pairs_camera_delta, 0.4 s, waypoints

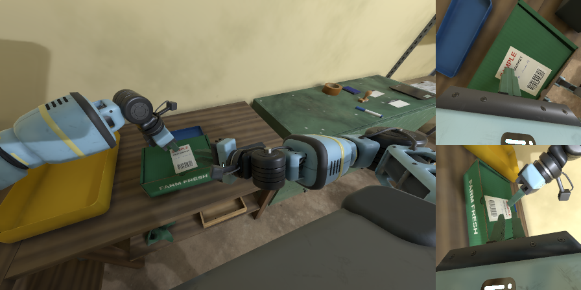R -55 33 441, -79 -8 61, -16 -93 -33, 15. L -156 10 529, 25 50 83, 63 57 -54, 0. Base. Head -20 46. Camera 504, 0 -70 -72

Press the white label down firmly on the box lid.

R: position x=+0 y=+0 z=+1 | L: position x=+3 y=+15 z=+5 rotation rx=-0.1 ry=+0.1 rz=+0.0 | base forward=+0 left=+0 turn_left=+0.0
